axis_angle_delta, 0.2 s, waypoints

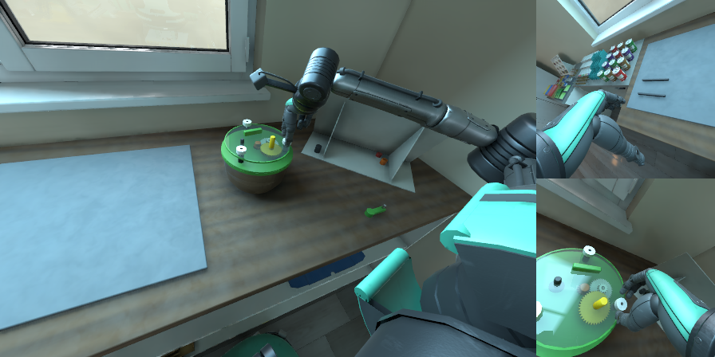R 494 -381 163, 3 -2 -100, 79 -61 3, 32, tips 14 23 124, 24 70 126, 6 70 125, -10 40 66, -21 39 60. L 389 428 212, 0 0 -100, -86 -51 0, 96, tips 15 12 123, 21 -106 124, 4 -106 125, -13 -107 122, -28 -104 102. Base. Head -35 35. Camera 161 -50 448, 54 -47 -70, -56 -82 12

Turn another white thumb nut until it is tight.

right position: 0.9 0.4 1.5; rotation: 0.05 -0.03 1.00 3.8; gripper: 3.2; thumb: 0.0 -0.1 0.0; index: 0.0 0.0 -0.1; middle: 0.0 0.0 0.0; ring: 0.0 0.0 -0.1; little: 0.0 0.0 0.0
left position: 0.0 0.0 0.0
